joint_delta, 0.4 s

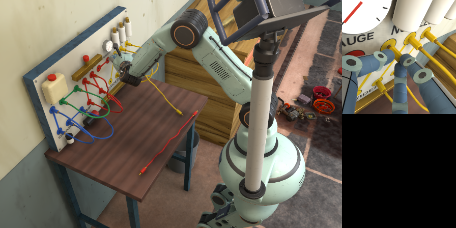R joints -5 34 103 -116 55 -109, 656 -129 1069, 69 -68 -26, -73 -65 -23, 11, tips 0 -16 146, 2 9 153, -12 10 153. Torso joints 289. Base. Camera -132 911 1948, 32 -64 -70, -89 -45 1

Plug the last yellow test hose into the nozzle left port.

R501517466506490483490t500500501i490494495m510495496 B500500500
